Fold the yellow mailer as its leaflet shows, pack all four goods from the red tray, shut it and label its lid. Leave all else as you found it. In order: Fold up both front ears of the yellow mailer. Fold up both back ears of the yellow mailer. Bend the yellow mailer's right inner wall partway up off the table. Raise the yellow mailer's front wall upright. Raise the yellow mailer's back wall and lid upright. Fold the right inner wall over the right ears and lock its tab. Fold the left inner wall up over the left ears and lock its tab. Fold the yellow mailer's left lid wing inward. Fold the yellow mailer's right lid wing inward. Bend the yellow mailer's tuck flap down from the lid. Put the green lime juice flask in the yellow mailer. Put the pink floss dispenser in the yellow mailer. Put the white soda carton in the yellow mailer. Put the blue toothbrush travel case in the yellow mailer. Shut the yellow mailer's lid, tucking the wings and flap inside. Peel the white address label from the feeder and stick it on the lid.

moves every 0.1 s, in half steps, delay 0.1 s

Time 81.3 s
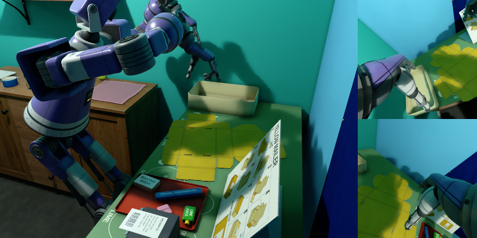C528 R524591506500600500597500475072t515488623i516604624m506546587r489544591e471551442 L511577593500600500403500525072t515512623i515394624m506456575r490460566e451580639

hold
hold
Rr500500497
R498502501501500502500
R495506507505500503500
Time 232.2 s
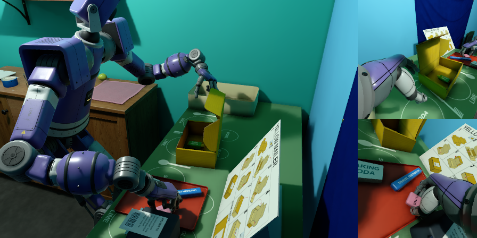C528 R487669416500600500591500542035t515521624i524572625m507572625r490541558e393613407 L529634560478585452427518566070t515496624i524411626m507410625r490460566e456624614

R502452509r500501498
R505440517
R511436533
R514440546
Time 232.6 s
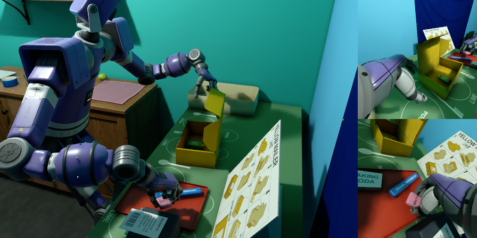C528 R488658419500600500591500542035t515522624i524572625m506572625r490542556e394609404 L529634560478585452427518566070t515496624i524411626m507410625r490460566e456624614

R514450546
R512462538
R506478522
hold
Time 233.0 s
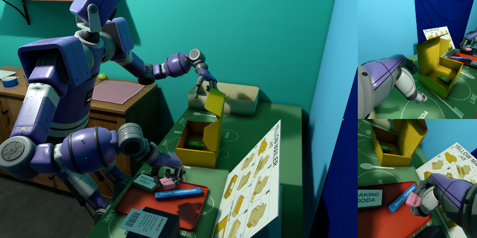C528 R491648428500600500591500542035t515522624i524572625m506572625r490542556e398609404 L529634560478585452427518566070t515496624i524411626m507410625r490460566e456624614

hold
hold
R509498532500506500500
R520496565500512500500
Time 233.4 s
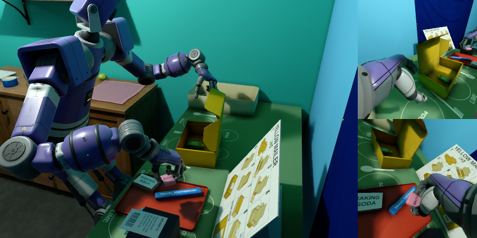C528 R492647430500600500592500540035t515522624i524572625m506572625r490542556e399610404 L529634560478585452427518566070t515496624i524411626m507410625r490460566e456624614

R528492590500516500500
R530492598500520500500e560558544
R532492603499520498500
R530492601499520498500
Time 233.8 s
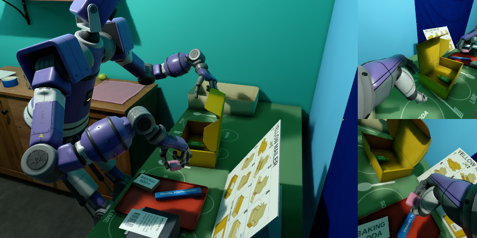C528 R498646451500600500596500527035t515522624i524572625m506572625r490542556e411621413 L529634560478585452427518566070t515496624i524411626m507410625r490460566e456624614

R530494601500520500500
R533494601502520499500
R532496600502520499500
R532498600500520500500
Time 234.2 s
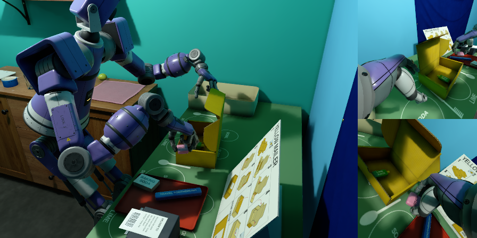C528 R505645473500600500599500512035t515522624i524572625m506572625r490542556e428630428 L529634560478585452427518566070t515496624i524411626m507410625r490460566e456624614

R533500601500518500500
R535500600500518500500
R533500601500520500500e564504588
R533500601500520500500e568484571
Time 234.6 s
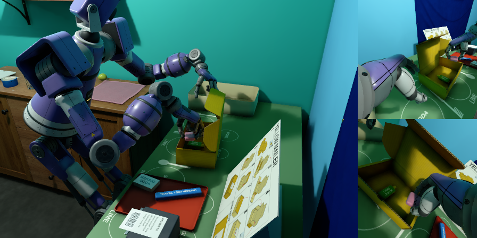C528 R512644495500600500600500498035t515522624i524572625m506572625r490542556e442633448 L529634560478585452427518566070t515496624i524411626m507410625r490460566e456624614

R533502601500520500500e571468560
R533504599500518500500e559470570
R532514597502518499500e543480582
R528530590502516499500e537476569 L500500500
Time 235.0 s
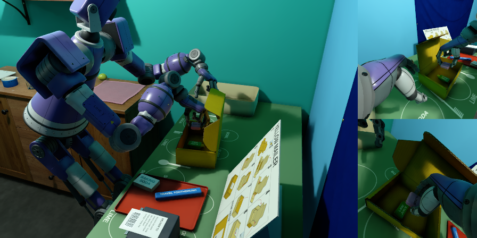C528 R519646517500600500599500483035t515522624i524572625m506572625r490542556e455627463 L529634560478585452427518566070t515496624i524411626m507410625r490460566e456624614

R519562558502510499500e524480527
R509586522502504499500
R501584502500502500500e485516495
R499564498
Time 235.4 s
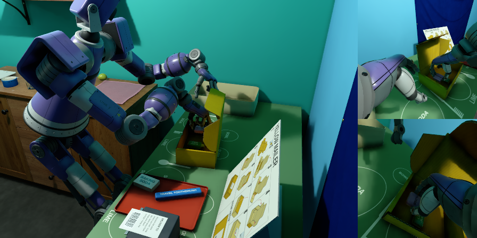C528 R522661525500600500598500478035t515522624i524572625m506572625r490542556e457626467 L529634560478585452427518566070t515496624i524411626m507410625r490460566e456624613

R499548498
R499538498
R500522500
hold
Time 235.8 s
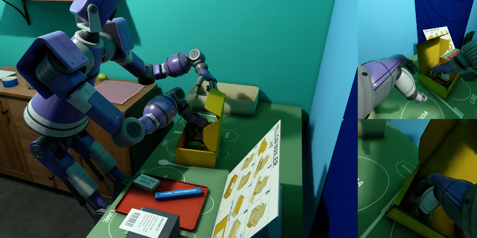C528 R522669524500600500598500478035t515522624i524572625m506572625r490542556e455628467 L529634560478585452427518566070t515496624i524411626m507410625r490460566e456624614

R500500500
hold
Rt500510498i499495499m500495498r500501500
Rt500503500i500498500m500498500r500501500
R500498500t500499500i500501500m500501500r500499500
Rt500499500r500499500
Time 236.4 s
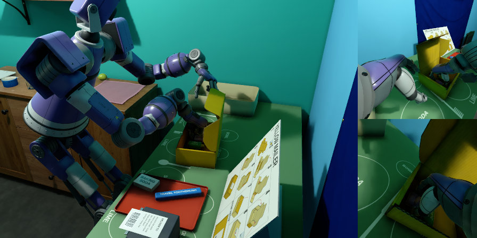C528 R522669524500600500598500478037t515520624i524573625m506573625r490543556e455629467 L529634560478585452427518566070t515496624i524411626m507410625r490460566e456624614

Rt500499500i500502500m500502500
Rt500498500i500503500m500503500
Rt500495500i500506500m500506500r500500502
Rt500490500i500510500m500510500r500499505
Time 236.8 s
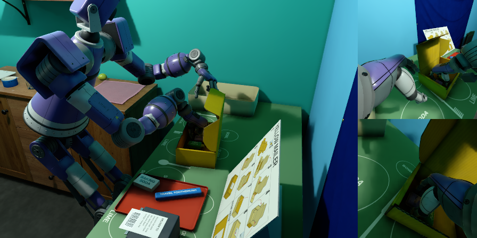C528 R522669525500600500598500478044t515517624i524577625m506577625r490542557e455628467 L529634560478585452427518566070t515496624i524411626m507410625r490460566e456624614

Rt500489500i500511500m500511500r500499505
Rr500499506
Rr500499505
hold
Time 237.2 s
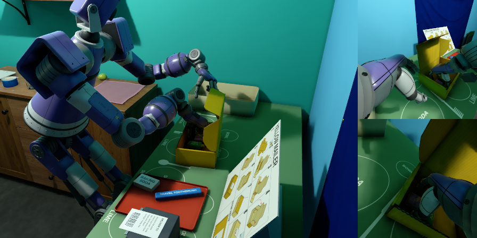C528 R522669525500600500598500478065t514507624i524587625m506587625r490540564e455628467 L529634560478585452427518566070t515496624i524411626m507410625r490460566e456624614

Rr500500502
hold
R500494500
R500470500
R500442500
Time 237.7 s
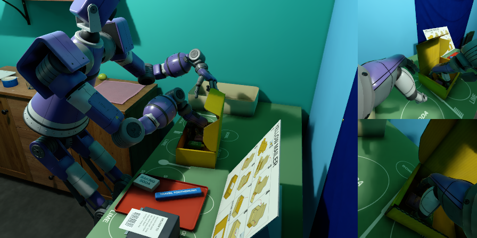C528 R522666525500600500598500478066t514506624i524587625m506587625r490540566e455628467 L529634560478585452427518566070t515496624i524411626m507410625r490460566e456624614

R499418498e523476496
R498406494500498500500e535460482
R485418476500488500500e529462451
R468440454501478502500e506478425
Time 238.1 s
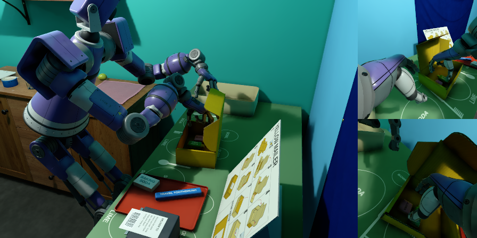C528 R520648522501600500598499482066t515506624i524587625m506587625r490540566e461621462 L529634560478585452427518566070t515496624i524411626m507410625r490460566e456624613

R457470436500470503500
R452488427498464501500
R449500427500464500500
R449502427500464500500
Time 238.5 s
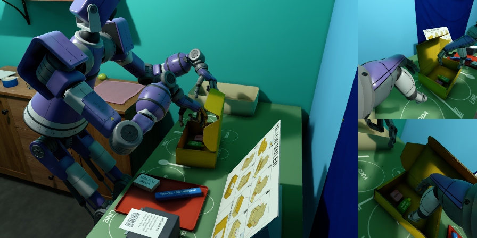C528 R511644508501600500600499506066t515506624i524587625m506587625r490540566e454621442 L529634560478585452427518566070t515496624i524411626m507410625r490460566e456624613

R448502426500464503500
R449500427500464503500
R451500429500466500500
R449502427500466500500
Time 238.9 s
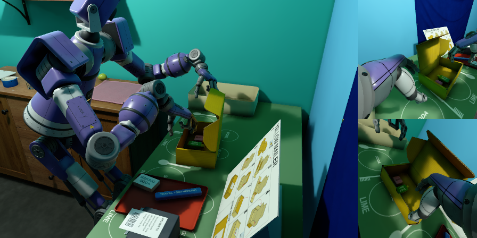C528 R500644492500600500595500532066t515506624i524587625m506587625r490540566e439618422 L529634560478585452427518566070t515496624i524411626m507410625r490460566e456624613

R448502426500464500500
R451504429501464502500
R451508429500464503500
R451512426498466501500
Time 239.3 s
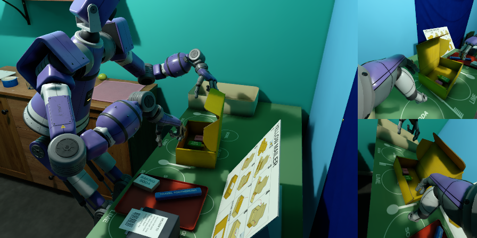C528 R488645476500600500582500557066t515506624i524587625m506587625r490540566e421607405 L529634560478585452427518566070t515496624i524411626m507410625r490460566e456624613

R449516427500466500500
R451520429501464502500
R449524427501464502500
R451526429500464500500
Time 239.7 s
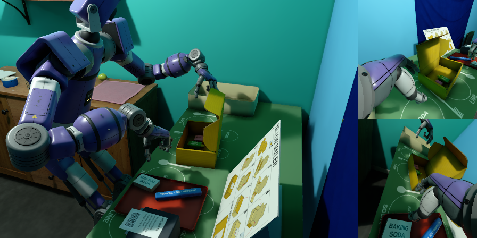C528 R477649460500600500565499576066t515506624i524587625m506587625r490540566e404593397 L529634560478585452427518566070t515496624i524411626m507410625r490460566e456624613

R456526435500468500500
R464522447500472500500
R478512469498484501500
R492504488498494501500
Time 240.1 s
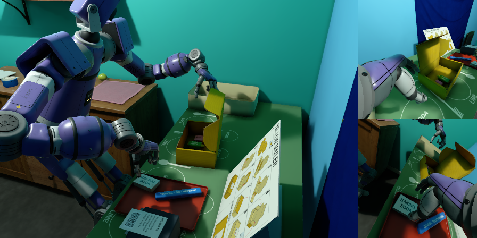C528 R470654449501600500549499587066t515506624i524587625m506587625r490540566e396586395 L529634560478585452427518566070t515496624i524411626m507410625r490460566e456624613

R500500500
hold
hold
hold
R501522504
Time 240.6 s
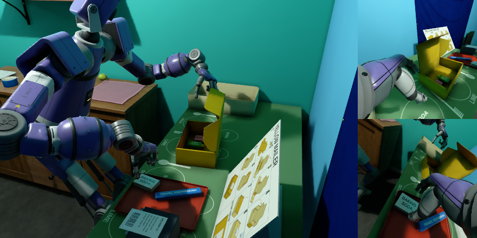C528 R470654449500600500549500587066t515506624i524587625m506587625r490540566e397586395 L529634560478585452427518566070t515496624i524411626m507410625r490460566e456624614

R501544507
R501552507
R501546504
R500538500
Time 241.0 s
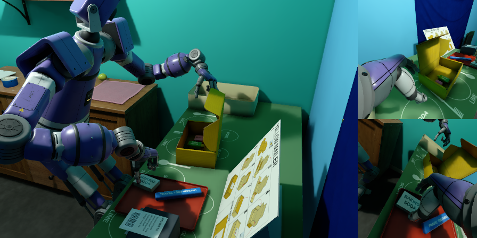C528 R470662450500600500549500587066t515506624i524587625m506587625r490540566e398591396 L529634560478585452427518566070t515496624i524411626m507410625r490460566e456624614

R497530497
R496524495
R496518493
hold
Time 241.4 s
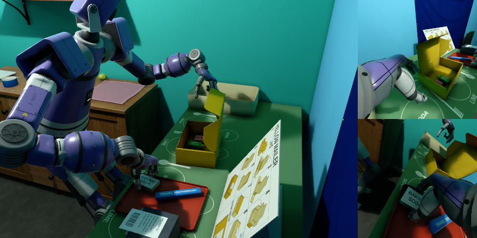C528 R469669450500600500549500587066t515506624i524587625m506587625r490540566e399593397 L529634560478585452427518566070t515496624i524411626m507410625r490460566e456624614

hold
R500500500
hold
Rt500503500i500497500m500497500
Rt500508500i500491500m500492500
Rt500512500i500488500m500488500
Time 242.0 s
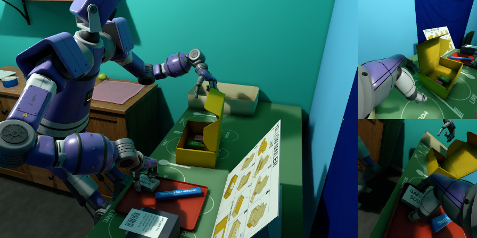C528 R469669449500600500549500587063t515508624i524586625m506586625r490540566e398593397 L529634560478585452427518566070t515496624i524411626m507410625r490460566e456624614

Rt500502500i500497500m500496500
Rt501504500i500499500m500498500r500500499
Rt501510499i499497500m500497499r500500497
Rt501515498i499494499m500494498
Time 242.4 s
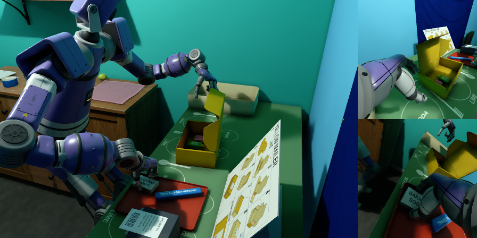C528 R469669449500600500549500587049t515515624i524579625m506579625r490540565e398593397 L529634560478585452427518566070t515496624i524411626m507410625r490460566e456624614

Rt501513498i499494499r500500497
Rt500514498i500491499m500492498r500500497
Rm500492499
R500496500r500500497
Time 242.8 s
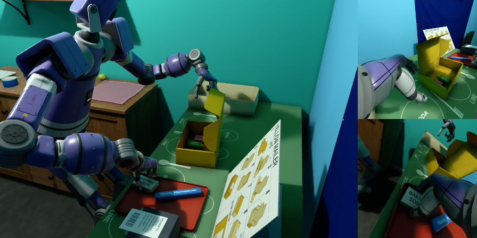C528 R469669449500600500549500587046t515516624i524578625m506578625r490540561e398593397 L529634560478585452427518566070t515496624i524411626m507410625r490460566e456624614

R500484500t501514498
R501468502i499493499r500501497
R507452505
R516440510
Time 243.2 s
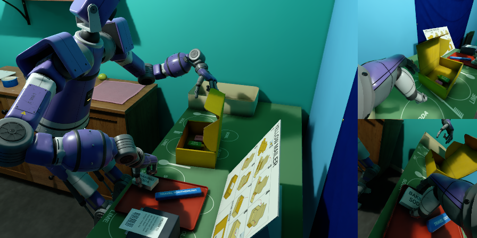C528 R470663450500600500549500587046t515516624i524577625m506578625r490541557e398591396 L529634560478585452427518566070t515496624i524411626m507410625r490460566e456624614

R531436518r500501499
R542440527
R542450527
R534462521e535508504
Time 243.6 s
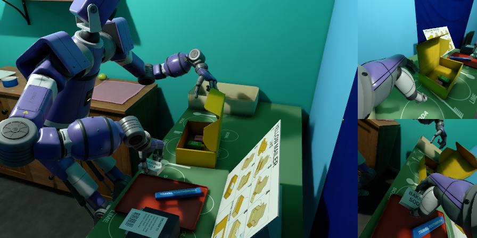C528 R478650455500600500549500587046t515516624i524577625m506578625r490542557e404593397 L529634560478585452427518566070t515496624i524411626m507410625r490460566e456624614

R519478510
R505492503
hold
hold
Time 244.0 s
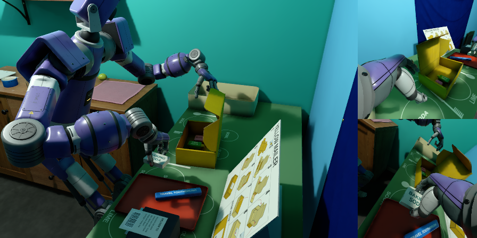C528 R480647456500600500549500587046t515516624i524577625m506578625r490542557e407593397 L529634560478585452427518566070t515496624i524411626m507410625r490460566e456624613

R515498517498514501500
R529494533500528503500
R536492541501536502500
R536490541500538500500
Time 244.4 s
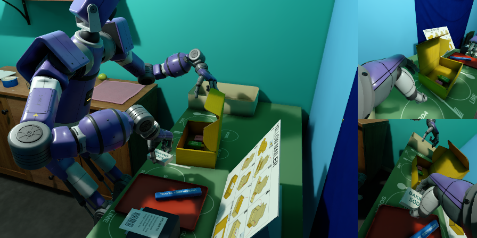C528 R485647461498600500563501578046t515516624i524577625m506578625r490542557e412596399 L529634560478585452427518566070t515496624i524411626m507410625r490460566e456624613

R536492541500538500500
R536492541498538501500
R537494539498538501500
R537494542500538500500
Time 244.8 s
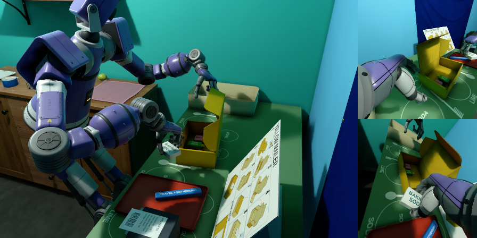C528 R493645470498600500582502557046t515516624i524577625m506578625r490542557e421604404 L529634560478585452427518566070t515496624i524411626m507410625r490460566e456624613

R536496541500538500500
R534498539498538501500
R536500541498536501500
R536498541498536501500
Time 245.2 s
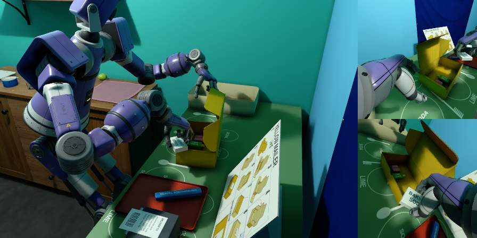C528 R500645479497600500595503532046t515516624i524577625m506578625r490542557e433612413 L529634560478585452427518566070t515496624i524411626m507410625r490460566e456624613

R536498541498538501500
R534500542500538500500
R534502542500538500500
R534502539498536501500e553512560
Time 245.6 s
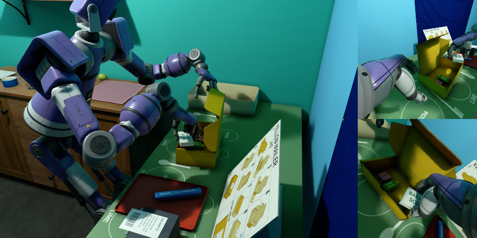C528 R508645488496600501600504504046t515516624i524577625m506578625r490542557e445617426 L529634560478585452427518566070t515496624i524411626m507410625r490460566e456624613

R536512541498536501500e548510564
R534528536498534501500
R524560527500524500500
R512586514500512500500
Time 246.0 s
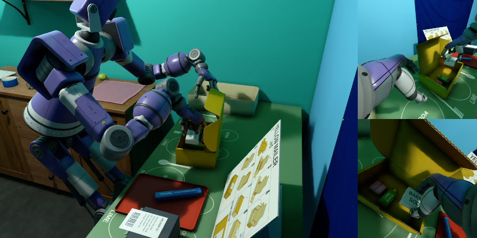C528 R515651495495600501598505480046t515516624i524577625m506578625r490542557e452621439 L529634560478585452427518566070t515496624i524411626m507410625r490460566e456624613

R501584504500504500500
R498566501e483518502
R500548500
R500538497
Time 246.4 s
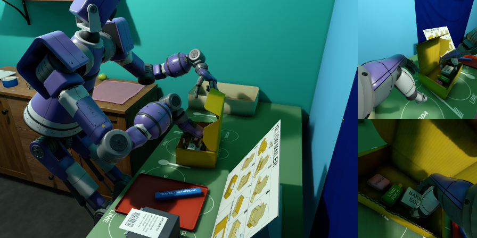C528 R515666496494600501597506478046t515516624i524577625m506578625r490542557e448626440 L529634560478585452427518566070t515496624i524411626m507410625r490460566e456624614

R499522498
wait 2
Rt501511499i500495500m500494499r500501499
Rt500504500i500498500m500498500r500501500
R500498500t500499500i500501500m500501500r500499500
Rt500499500i500501500m500501500r500499501
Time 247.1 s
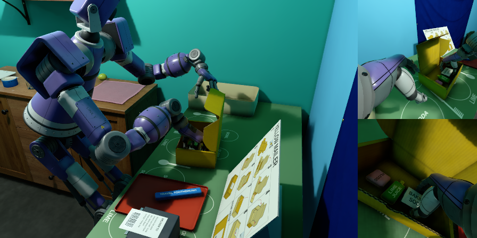C528 R515669496495600501598505479049t514515625i524578626m506579626r490543556e447626440 L529634560478585452427518566070t515496624i524411626m507410625r490460566e456624614

Rt500499500i500502500m500502500
Rt500498500i500502500m500502500
Rt500498500i500503500m500503500
Ri500502500m500502500
